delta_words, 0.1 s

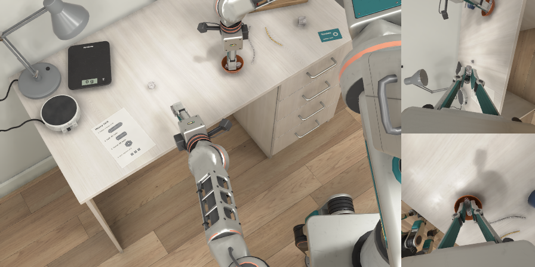R 15 1344 1034, 0 100 0, -10 0 100, 15. L -138 1219 773, -33 43 84, 15 90 -40, 15. Camera 1372, -6 87 50, 100 6 0

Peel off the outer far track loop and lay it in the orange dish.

R right 1 down 1 tipaway 0 close 15 L right 0 tipaway 0 close 15
